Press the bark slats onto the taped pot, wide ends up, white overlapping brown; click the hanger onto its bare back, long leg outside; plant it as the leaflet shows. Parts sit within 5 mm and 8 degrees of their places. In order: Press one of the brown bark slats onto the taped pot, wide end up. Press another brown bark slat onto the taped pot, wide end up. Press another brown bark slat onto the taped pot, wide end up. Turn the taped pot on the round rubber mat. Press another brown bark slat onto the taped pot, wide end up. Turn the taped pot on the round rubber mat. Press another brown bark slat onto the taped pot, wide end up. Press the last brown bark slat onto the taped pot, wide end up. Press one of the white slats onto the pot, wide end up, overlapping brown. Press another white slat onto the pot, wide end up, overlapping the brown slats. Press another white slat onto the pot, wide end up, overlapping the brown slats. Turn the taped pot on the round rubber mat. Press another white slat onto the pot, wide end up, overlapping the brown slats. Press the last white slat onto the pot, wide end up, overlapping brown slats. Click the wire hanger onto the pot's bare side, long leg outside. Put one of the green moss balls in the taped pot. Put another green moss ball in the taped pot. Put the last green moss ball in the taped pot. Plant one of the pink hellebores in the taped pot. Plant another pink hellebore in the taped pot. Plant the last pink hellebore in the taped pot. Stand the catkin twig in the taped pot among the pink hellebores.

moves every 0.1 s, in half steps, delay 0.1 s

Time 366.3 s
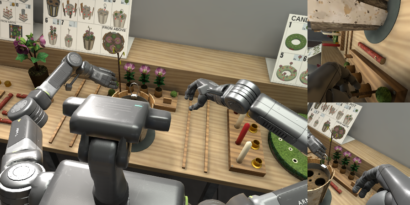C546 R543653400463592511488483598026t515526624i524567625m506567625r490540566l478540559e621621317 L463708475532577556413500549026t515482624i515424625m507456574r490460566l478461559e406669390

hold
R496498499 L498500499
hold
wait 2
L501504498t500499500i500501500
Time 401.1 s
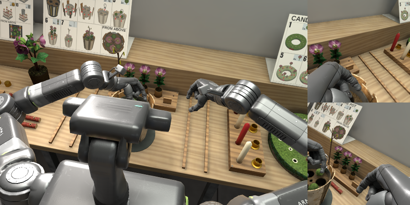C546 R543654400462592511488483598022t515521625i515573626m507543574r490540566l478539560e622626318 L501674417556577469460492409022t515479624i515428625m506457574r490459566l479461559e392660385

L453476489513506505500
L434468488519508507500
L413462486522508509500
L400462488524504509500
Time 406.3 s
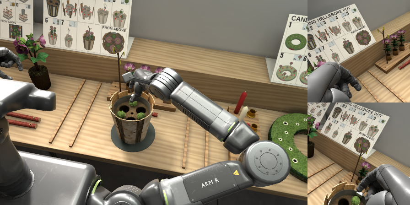C546 R493654408462592511488483598028t515517625i515578627m506543581r490540566l478539560e573626327 L386654426539592498457516411022t515479624i515428625m506457574r490459566l479461559e309647353

Rt500474497i506520498m499554538
Ri506513497m502547517
Rm502527502
Rm502513499
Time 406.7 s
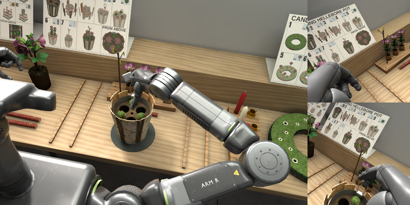C546 R493654408462592511488483598096t515489623i523603625m505598626r490540566l478539560e573626327 L386654426539592498457516411022t515479624i515428625m506457574r490459566l479461559e309647353

hold
Rm500502500
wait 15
R506504513498500499500t500511501i500490501m500493500 L514498497
R515510529495502496500t500517501i500484501m500488500 L532498495
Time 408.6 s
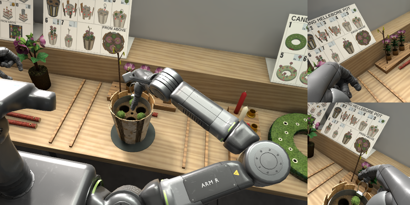C546 R493654408462592511488483598096t515488623i524605624m506606625r490540566l478539560e573626327 L386654426539592498457516411022t515479624i515428625m506457574r490459566l479461559e309647353

R524520556492504493500t500516501i500485501m500487500 L561498491
R532526579488504491500t500507500i500494500m500487500 L584498487
R538532596487506489500t500504500i500496500m500494500 L604498484
R543534606486510486500i500499500m500499500e464484572 L614498481
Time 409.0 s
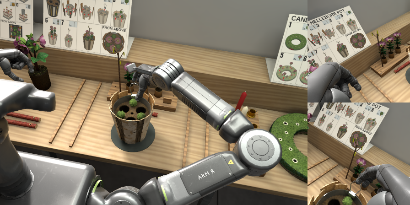C546 R498658420466594505490491599070t515504624i524589625m506590625r490540566l478539560e570625334 L399654424539592498457516411022t515479624i515428625m506457574r490459566l479461559e312648360

R542534608487514484500t500507500i500496500m500499500r500500499l501500499e456484577 L619498481
R542530610489516483500t500501500i500499500m500498500r499500500l501500500e449486579 L615496480500502500500
R540530609490516481500e441492582 L608496479
R539528611493518480500e432494583 L595496481
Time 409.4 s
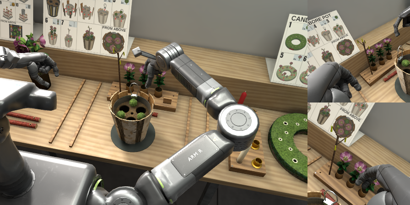C546 R507665443477597499498501600064t515508624i524587625m506588625r490540566l479539559e562622349 L423654421539592497456516411022t515479624i515428625m506457574r490459566l479461559e324650378

R539530611495518479500e426502581 L573496483
R539530607500518478500r501500500e423510578 L545498489
R538526598504516478500 L520496493
R536524584505514481500
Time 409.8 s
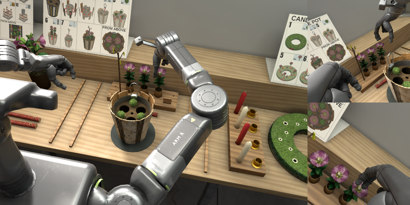C546 R515672465490599497510504599065t515507624i524587625m506588625r490540566l479539560e547623366 L436654419539592497456516411022t515479624i515428625m506457574r490459566l479461559e335649389

R530518563506510485500 L500498496
R521512540504508489500
R512504519
hold
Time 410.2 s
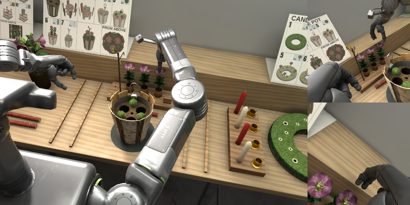C546 R520676477499600499517501599065t515507624i524587625m506588625r491540566l479539560e536627375 L436654418539592497456516411022t515479624i515428625m506457574r490459566l479461559e336648389

R501496498503500499500
hold
hold
hold
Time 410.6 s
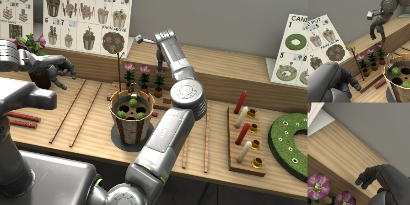C546 R521676477500600500517500599065t515507624i524587625m506588625r491540566l479539560e535627376 L436653418539592497456516411022t515479624i515428625m506457574r490459566l479461559e336648389

hold
L499498497
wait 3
R501504498
R501512498
R501526498
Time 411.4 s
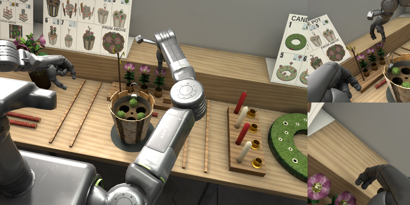C546 R521677477500600500517500599065t515507624i524587625m506588625r491540566l479539560e535628376 L436653418539592497456516411022t515479624i515428625m506457574r490459566l479461559e336648389

R501534498
R501540498
R499536497
R500530496
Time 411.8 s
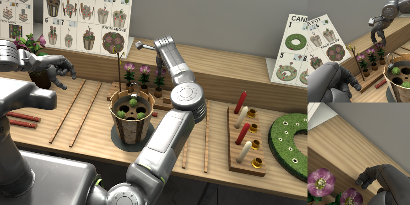C546 R521684478500600500517500599065t515507624i524587625m506588625r491540566l479539560e535631376 L436653418539592497456516411022t515479624i515428625m506457574r490459566l479461559e336648389

R500524496e499508504
R501516498e496506505
R499508497e497502501
R501502498
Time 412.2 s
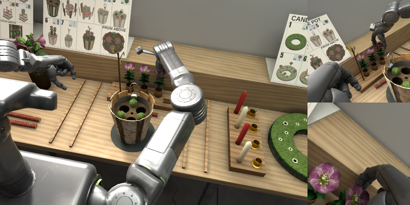C546 R521689478500600500517500599065t515507624i524587625m506588625r491540566l479539560e536633377 L436653418539592497456516411022t515479624i515428625m506457574r490459566l479461559e336649389

hold
R501500498
R499498497t500504500i500497500m500497500
Rt500509500i500491500m500492500
Rt500513500i500487500m500488500
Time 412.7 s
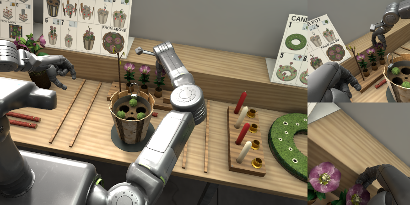C546 R521689478500600500517500599065t515507624i524587625m506587625r491540566l479539560e536633377 L436654418539592497456516411022t515479624i515428625m506457574r490459566l479461559e336648389

Rt500512500i500488500m500488500
Rt500510500i500493500m500489500
Rt500502500i500499500m500499500r500500499l500500499
Rt500504499i500498499m500499499r500500497l500500497
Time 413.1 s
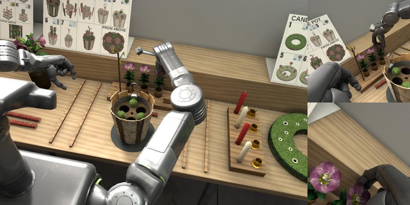C546 R521689477500600500517500599038t515520624i524573625m506573625r491540566l479539560e536633377 L436653418539592497456516411022t515479624i515428625m506457574r490459566l479461559e336648389

hold
Rt500506499i500496499m500497499r500500497
R501492498r500500497l501500498
R501488498i499497500m500498500l501501498
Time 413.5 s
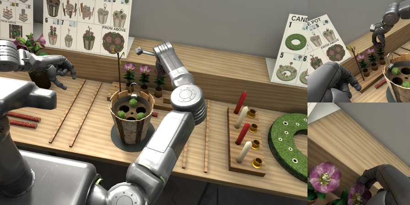C546 R521689478500600500517500599034t515523623i524572624m506573624r491540563l479539557e536633377 L436653418539592497456516411022t515479624i515428625m506457574r490459566l479461559e336648389

R499478497t501503500i499497500m500498500r499500497l500501498
R500472496r499500497l500500498
R500466496i500496500r500501498l500500498
R500464494t500504499m500498500r500501498l500501498
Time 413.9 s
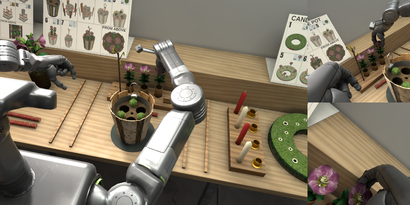C546 R521686478500600500517500599031t515524624i523571625m506571624r490540560l479540554e536632376 L436653418539592497456516411022t515479624i515428625m506457574r490459566l479461559e336648389

R499462491
R498464489t500505499r500501499
R498472489r500501499
R499480491
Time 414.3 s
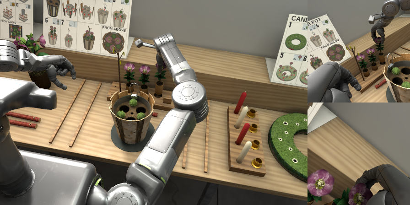C546 R520679476500600500517500599030t515525623i524570625m506570624r490541558l478541553e536628375 L436653418539592497456516411022t515479624i515428625m506457574r490459566l479461559e336648389

R500488494r499501499
hold
hold
R501488487500498500500
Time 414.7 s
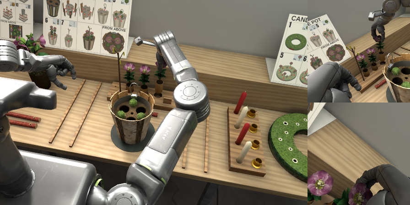C546 R520677475500600500517500599030t515525623i524570625m506570624r490542557l478541552e537627375 L436653418539592497456516411022t515479624i515428625m506457574r490459566l479461559e336648389

R501478475498496499500
R502460456499492497500e532470467
R502446439501488498500e543458454
R501430423501486496500
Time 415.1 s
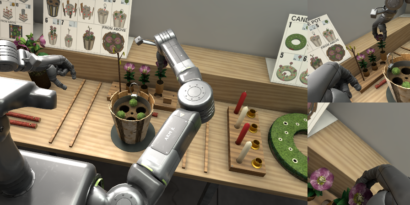C546 R520673471501600500514500599030t515525623i524570625m506570624r490542557l478541552e541624371 L436654418539592497456516411022t515479624i515428625m506457574r490459566l479461559e336648389

R500422416504486495500
R494418414509486493500
R490418415512486492500
R481418416512488490500e537466431
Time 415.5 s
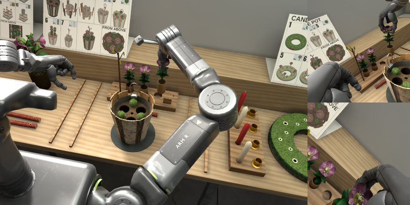C546 R521659456504600504504496600030t515525623i524570625m506570624r490542557l478541552e552616358 L436653418539592497456516411022t515479624i515428625m506457574r490459566l479461559e336648389

R475422413514490490500e529466434 L499498497
R464428414514494492500e521468439
R456436413508496495500e515474450
R445446415503500499500e503472463
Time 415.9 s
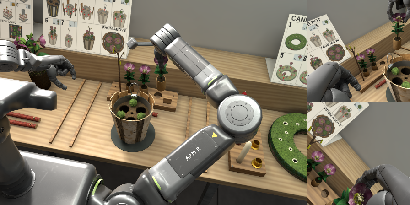C546 R516643439510598515497486599030t515525623i524570625m506570624r490542557l478541552e559609344 L436653418539592497456516411022t515479624i515428625m506457574r490459566l479461559e336648389

R436458416497504503500e495468474
R427478421488508508500e485468488
R423492426482510513500e478468500
R430512437480510514500e477476509
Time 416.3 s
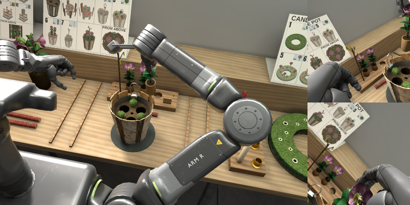C546 R504635422509599514499486599030t515525623i524570625m506570624r490542557l478541552e558603338 L436653418539592497456516411022t515479624i515428625m506457574r490459566l479461559e336648389

R441526452482508513500
R461542468486506510500
R477548481491504507500t501504500i499496500m500498500
R492550493
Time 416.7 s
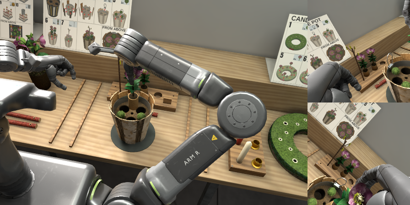C546 R492640412501600502506498600030t515525623i524570625m506570624r490542557l478541552e555600340 L436653418539592497456516411022t515479624i515428625m506457574r490459566l479461559e336648389

R499548497
R501544498
R501536498e503508503
R501526498
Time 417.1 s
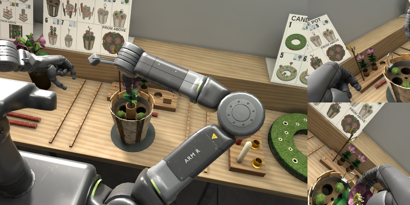C546 R491651411500600500507500600030t515524624i523570626m506569625r490542557l478541552e556604343 L436653418539592497456516411022t515479624i515428625m506457574r490459566l479461559e336648389

R501514498
hold
R499500497
hold
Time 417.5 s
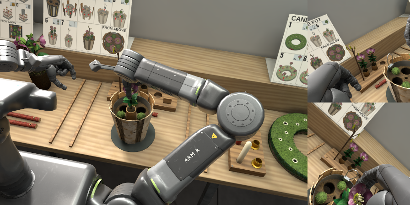C546 R491655411500600500507500600030t515524624i523570626m506569625r490542557l478541552e556604343 L436653418539592497456516411022t515479624i515428625m506457574r490459566l479461559e336649389

hold
R499500497
R499502497
R499508497
R499512497
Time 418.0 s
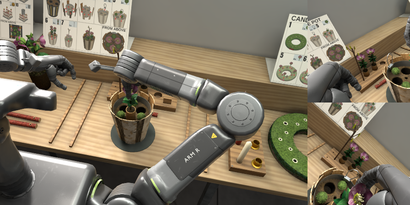C546 R491655411500600500507500600030t515524624i523570626m506569625r490542557l478541552e556604343 L436653418539592497456516411022t515479624i515428625m506457574r490459566l479461559e336649389

R497516497
R499520497
R498526499
R500528500
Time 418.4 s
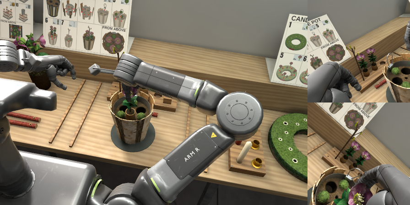C546 R490659411500600500507500600030t515524624i523570626m506569625r490542557l478541552e557606344 L436653418539592497456516411022t515479624i515428625m506457574r490459566l479461559e336649389

R501530503
R501532503
R502528501
R500522500e498502506
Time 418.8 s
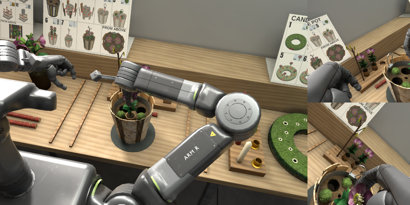C546 R490665412500600500507500600030t515524624i523570626m506569625r490542557l478541552e557608346 L436653418539592497456516411022t515479624i515428625m506457574r490459566l479461559e336649389

R501514498
R501508498
R501502498
hold
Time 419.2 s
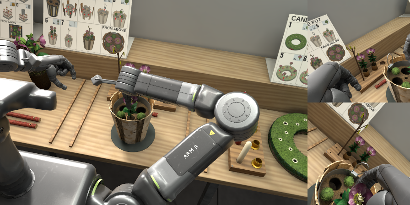C546 R491669412500600500506500600029t515524624i523570626m506568625r490542557l478541552e557609347 L436653418539592497456516411022t515479624i515428625m506457574r490459566l479461559e336648389

Rt500503499i500497499m500501500r500500501
hold
Rl500500501
Rt500501500i500499500
Rt500500501i500500501m500499500r500500499l500500499
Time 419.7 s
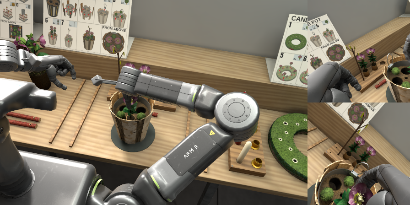C546 R491669412500600500507500600029t515525624i524569625m506569625r490542558l478541553e557609347 L436653418539592497456516411022t515479624i515428625m506457574r490459566l479461559e336648389

Rt500499500i500501500m500501500l500500499
Rt500498500i500502500
Rt500498500i500502500m500503500
Rt500497500i500503500m500503500
Rt500492500i500508500m500509500r500500502l500500502
Rt500486500i500513499m500514500l500500503
Rt500487501i500513500m500514501r500499506l500500504
